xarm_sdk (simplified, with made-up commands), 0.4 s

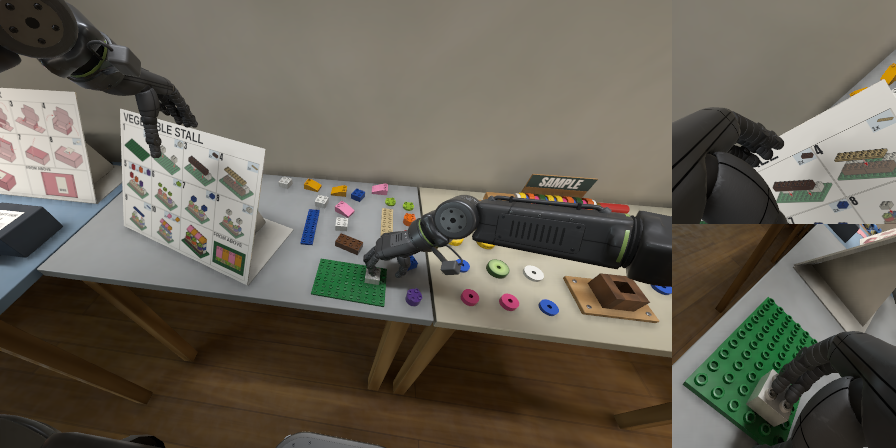R 469 -46 37, -1 2 -100, 4 100 2, 40, tips 12 12 105, 20 65 105, 6 65 104, -8 34 56, -18 33 50. L 486 330 317, 0 0 -100, -100 0 0, 81, tips 13 10 103, 18 -89 104, 3 -90 105, -11 -90 102, -24 -88 86. Base. Head 9 46. Camera 131 13 524, 69 10 -72, 15 -99 0
right.set_servo_cartesian([468.5, -46.0, 37.4, 179.1, -0.4, 177.9])
right.set_gripper_position(424)
right.move_thumb(12.4, 12.0, 104.5)
right.move_index(20.0, 64.7, 105.2)
right.move_middle(5.7, 65.0, 104.0)
right.move_ring(-8.1, 34.0, 55.6)
right.move_little(-17.9, 32.9, 49.7)
left.set_servo_cartesian([486.4, 330.2, 317.4, 179.9, -0.1, -90.0])
left.set_gripper_position(850)
left.move_thumb(12.6, 10.3, 103.3)
left.move_index(17.7, -89.0, 104.3)
left.move_middle(3.4, -89.5, 105.2)
left.move_ring(-10.5, -90.1, 102.1)
left.move_little(-23.7, -87.9, 85.7)
base.move(0.0, 0.0, 0.0)
head.move(8.6, 45.9)

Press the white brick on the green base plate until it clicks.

right.set_servo_cartesian([467.9, -47.2, 24.6, 179.8, -0.3, 177.9])
right.set_gripper_position(453)
right.move_thumb(12.7, 11.9, 104.5)
right.move_index(20.0, 67.5, 105.1)
right.move_middle(4.5, 67.7, 106.2)
right.move_ring(-8.1, 34.0, 55.1)
right.move_little(-17.7, 33.0, 49.6)
left.set_servo_cartesian([487.2, 330.1, 316.9, 179.9, 0.0, -90.0])
